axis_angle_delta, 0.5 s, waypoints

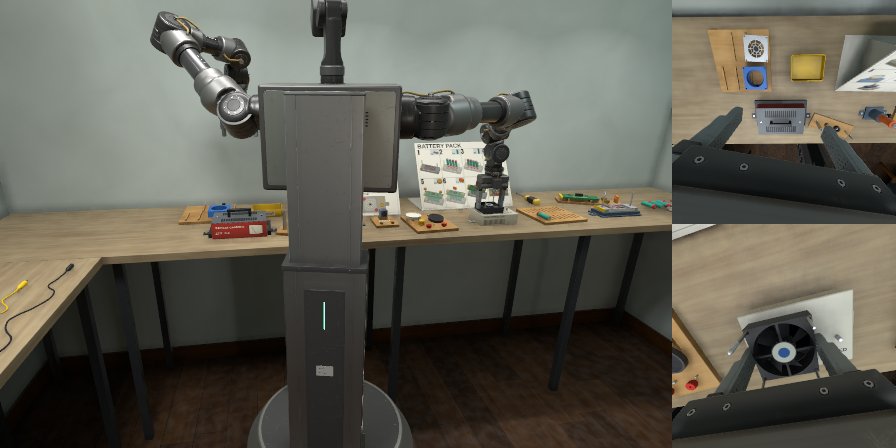R 519 -580 867, 0 0 -100, 23 -97 -1, 80. L 456 378 1139, 0 0 -100, 0 -100 0, 110. Base. Camera -1123 -99 1356, 94 7 -34, 8 -100 0

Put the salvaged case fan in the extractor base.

right position: 0.0 0.0 0.0; gripper: 9.3
left position: 0.0 0.0 0.0
base: 0.0 0.0 0.0
